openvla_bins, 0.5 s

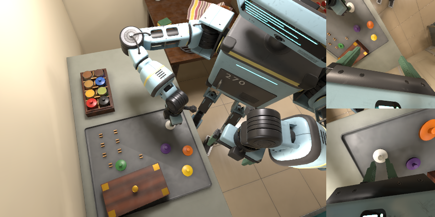R 40 62 959, -8 45 89, 28 87 -41, 28. L 204 137 611, -8 45 89, 86 49 -17, 110. Base. Camera 946, 8 -45 -89

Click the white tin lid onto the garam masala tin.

127 141 156 128 128 128 65 128 128 128 128 128 128 255 128 128 128
